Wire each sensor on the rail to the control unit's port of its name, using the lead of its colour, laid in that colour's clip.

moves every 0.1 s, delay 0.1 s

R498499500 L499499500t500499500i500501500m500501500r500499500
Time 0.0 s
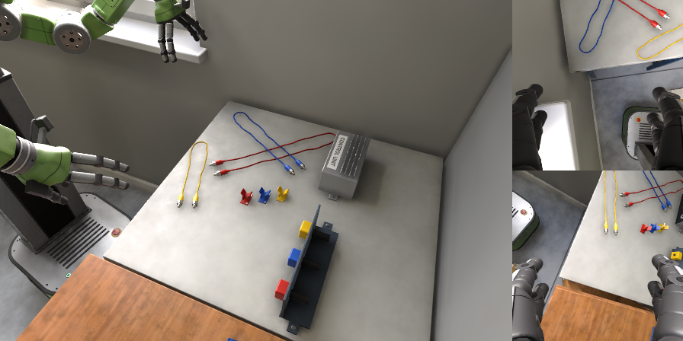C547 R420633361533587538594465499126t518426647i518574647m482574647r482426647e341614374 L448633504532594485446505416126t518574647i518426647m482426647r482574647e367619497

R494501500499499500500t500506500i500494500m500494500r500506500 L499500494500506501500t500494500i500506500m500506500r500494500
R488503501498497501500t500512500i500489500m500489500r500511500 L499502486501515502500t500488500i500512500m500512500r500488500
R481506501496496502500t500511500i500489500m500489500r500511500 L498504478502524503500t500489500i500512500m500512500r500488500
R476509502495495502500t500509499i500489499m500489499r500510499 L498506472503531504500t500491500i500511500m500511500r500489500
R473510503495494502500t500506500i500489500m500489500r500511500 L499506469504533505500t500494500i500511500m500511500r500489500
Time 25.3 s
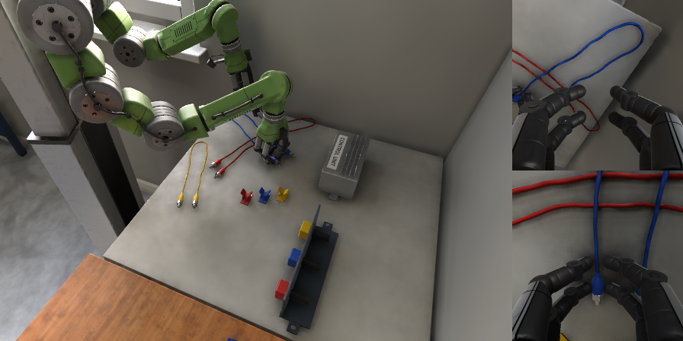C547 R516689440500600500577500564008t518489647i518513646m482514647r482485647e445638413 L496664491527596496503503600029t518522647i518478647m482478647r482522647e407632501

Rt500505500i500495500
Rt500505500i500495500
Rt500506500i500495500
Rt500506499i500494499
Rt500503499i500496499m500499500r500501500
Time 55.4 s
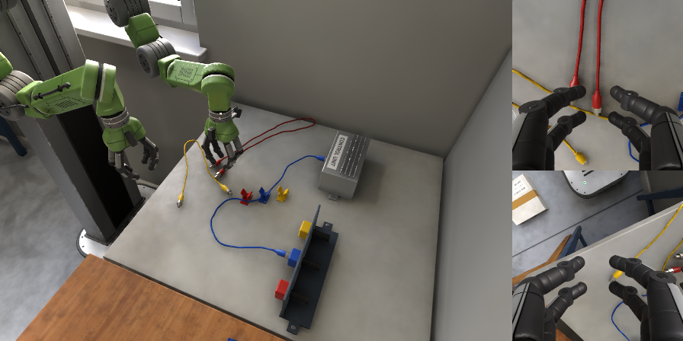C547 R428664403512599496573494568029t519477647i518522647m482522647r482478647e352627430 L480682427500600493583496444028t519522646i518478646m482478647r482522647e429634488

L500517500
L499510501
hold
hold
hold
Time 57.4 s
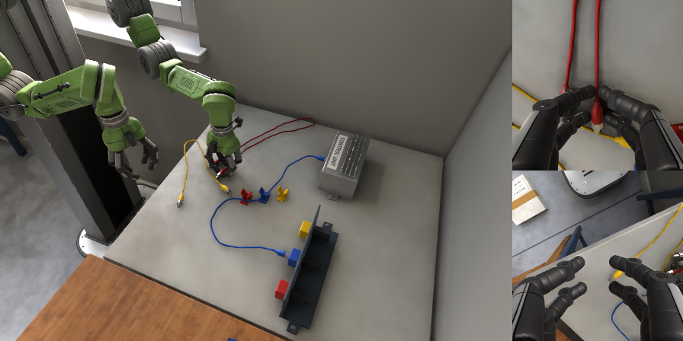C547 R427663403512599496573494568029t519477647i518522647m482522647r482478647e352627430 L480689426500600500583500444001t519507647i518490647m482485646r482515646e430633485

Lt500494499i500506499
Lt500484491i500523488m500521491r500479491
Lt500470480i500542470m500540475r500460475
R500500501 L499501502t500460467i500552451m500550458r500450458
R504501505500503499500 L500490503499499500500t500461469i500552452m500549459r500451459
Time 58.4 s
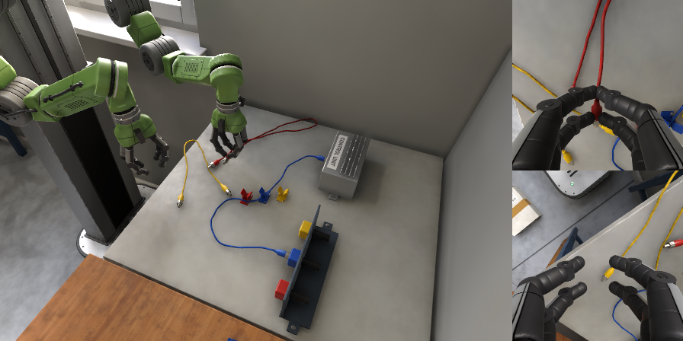C547 R435665408515599495583490554029t519477647i518522647m482522647r482478647e354630427 L486673433500600495592498462000t518503646i518494646m482490645r482509645e432631488

R525505521501519496500 L527457532495473500500
R525505521501519495500 L526457532495473499500e512485512
R525505521501519495500 L526457531494473498500
R524505522501519495500 L526457532495473498500
R525505522500518495500 L525458532495473497500
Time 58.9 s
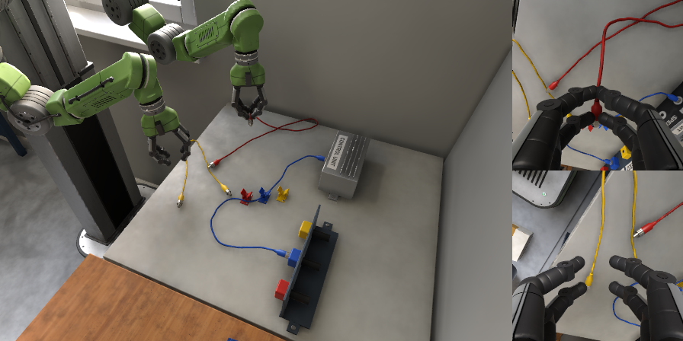C547 R449668419519598490596483522029t519477647i518522647m482522647r482478647e363635425 L501651450507599485599495511000t518503646i518494646m482490645r482509645e437625494

R525505522500518495500 L525458531495473496500
R525505522500518495500 L525457530496473496500
R524504521499518496500 L525457530496473496500
R521504519499516496500 L524458530497473495500
R518503516500514496500 L523460529497474495500
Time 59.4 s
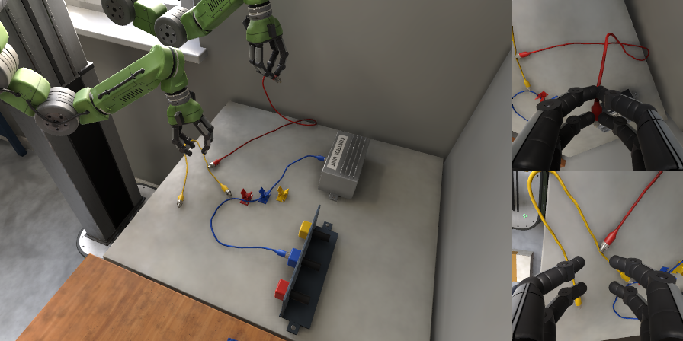C547 R463671431522596481597476490029t519477647i518522647m482522647r482478647e376637427 L515628466522596483581491559000t518503646i518494646m482490645r482509645e443615499

R514502513500512497500 L519465524498478495500
R511502510499509498500 L514472518499483496500
R505501505 L507484510500490498500
R501500501500501499500
hold
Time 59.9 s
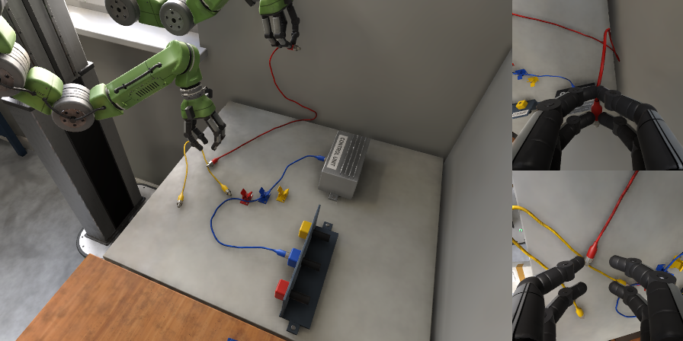C547 R469672436522595476593472475029t519477647i518522647m482522647r482478647e385637430 L524614477532594489558489581000t518503646i518494646m482490645r482508645e448606501

hold
hold
hold
R498499500
L498499499
hold
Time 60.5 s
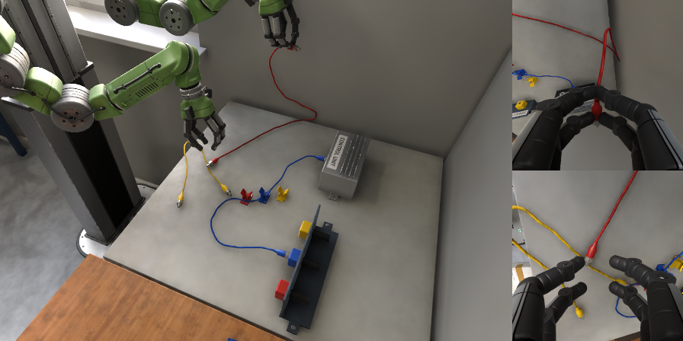C547 R469672436522595477593472475029t519477647i518522647m482522647r482478647e384637430 L524614476532594490558489581000t518503646i518494646m482490645r482508645e448606501

hold
hold
R502506500505505504500t500503499i500497499m500496499r500503499
R506514501509511507500t500509497i500488496m500488496r500512496
R509517502511513509500t500503499i500496499m500496499r500504499
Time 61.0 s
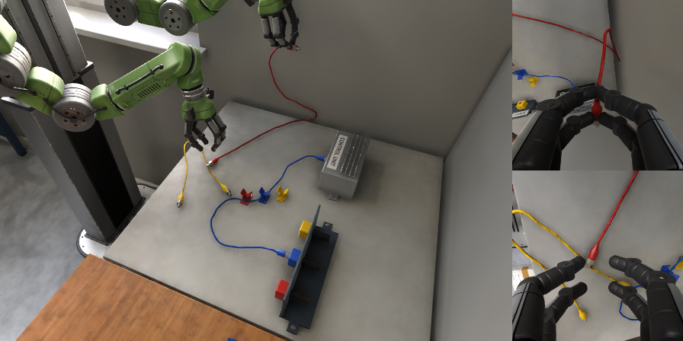C547 R469674436518596480592477469026t519479646i518521646m482520646r482479646e386637430 L523614476532594490558489581000t518503646i518494646m482490645r482508645e448606501

R510517503512513509500t500508497i500489496m500489496r500511496
R509519502513512508500t500497502i500505502m500506502r500495502
R507521501512510506500m500506502
R503521501507507503500t500495502
R500519500503503501500
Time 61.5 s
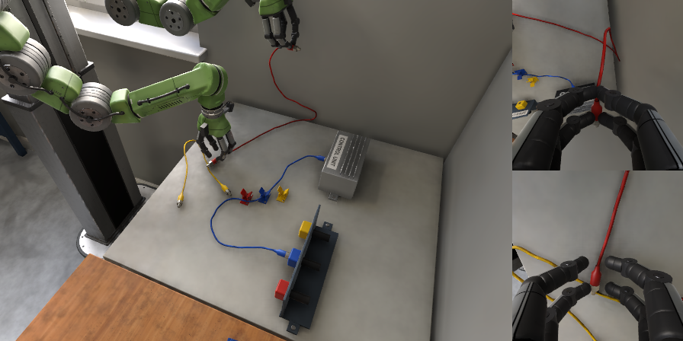C547 R474685438500600499585499447020t519482646i518518646m482518646r482482646e397635429 L524614476532594490558489581000t518503646i518494646m482490645r482508645e448606501

R498512500
hold
hold
hold
Rt500502501i500498501m500498501r500501501
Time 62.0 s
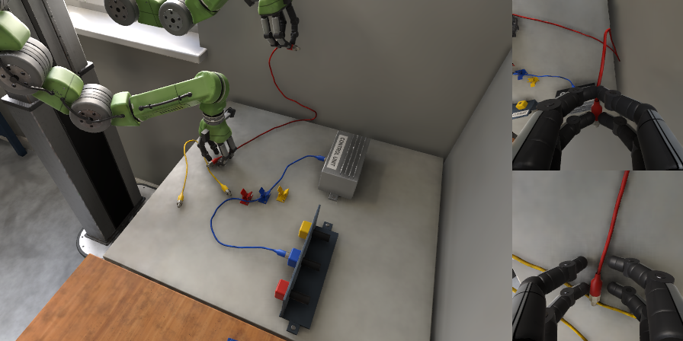C547 R474689438500600500584500446023t518481646i518519646m482520646r482481646e398636429 L523614476532594490558489581000t518503646i518494646m482490645r482508645e448606501

Rt500504501i500496501m500496501r500504501
Rt500505500i500496500
Rt500506500i500494500m500494500r500505500
Rt500506500i500494500m500494500r500506500
Rt500505500i500495500m500494500
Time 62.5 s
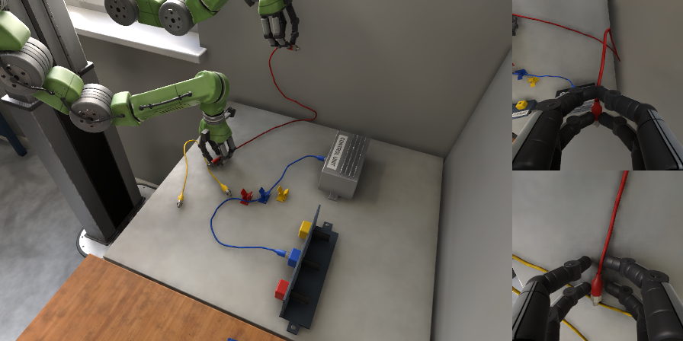C547 R474689438500600500584500446012t518486647i518515647m482515647r482484647e398636429 L523614476532594490558489581000t518503646i518494646m482490645r482509645e448606501

Rt500506500i500494500m500497500r500502500
Rt500506500i500494500m500500499r500500499
Rt500506500i500494500
Rt500506500i500494500
Rt500507499i500493499
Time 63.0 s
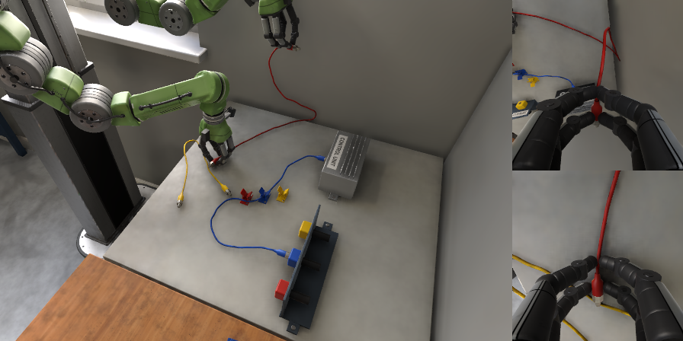C547 R474689438501600500584500446001t518493648i518510648m482514647r482485647e398636429 L523614476532594490558489581000t518503646i518494646m482490645r482509645e448606501

Rt500511495i500485493m500488496r500512496
Rt500526484i500464477m500466482r500534482
Rt500538471i500449456m500452463r500548464
R498502499t500540467i500447450m500450457r500550458
R498491499i500447451m500450458r500549459
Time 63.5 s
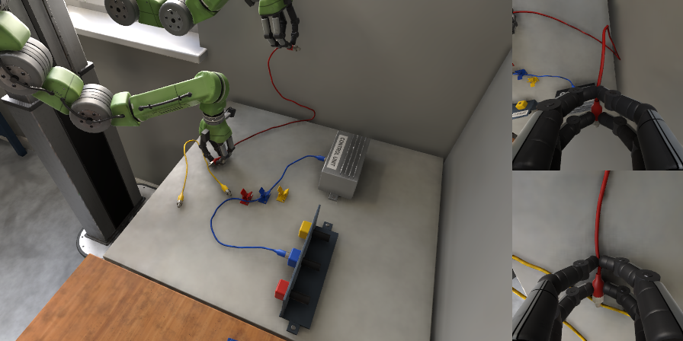C547 R474689438501600501584500446000t518495647i518509647m482512646r482489645e398636429 L523614476532594490558489581000t518503646i518494646m482490645r482508645e448606501

R498477496499499499500t500539468
R502464487499498495500 L496498501499496500500
R503459476498497492500 L495497502498492501500
R505456469497495489500 L494496503497489502500
R507455465497495487500 L494496505496487502500
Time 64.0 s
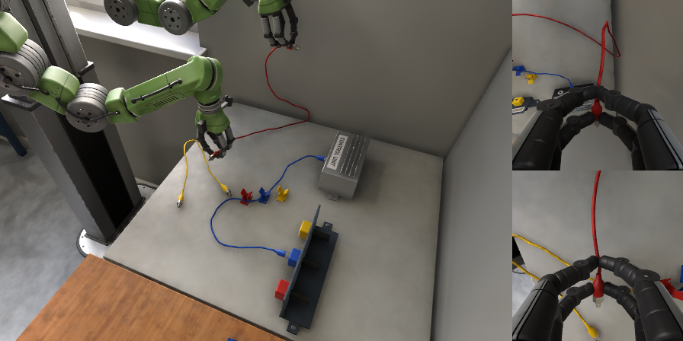C547 R476673431509600499586491449000t519495647i518509647m482512646r482489645e397635427 L523614477532594490552491585000t518503646i518494646m482490645r482509645e447605501

R507455464497495487500 L494496505495485502500
R505456464497495489500 L494495506495484502500
R502456464497495491500 L493496506495484502500
R500455464497495493500 L493496506495485502500
R496455464496495496500 L493496506495485502500
